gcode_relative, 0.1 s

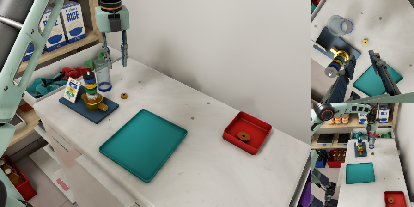R 556 290 178, 0 -1 -100, 87 -50 0, 40. Base. Camera 97 -269 605, 58 48 -66, 65 -76 3

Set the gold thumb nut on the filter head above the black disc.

G91 G1 X3.2 Y-0.9 Z-23.5 A-0.2 B0.1 C6.2 S40.1
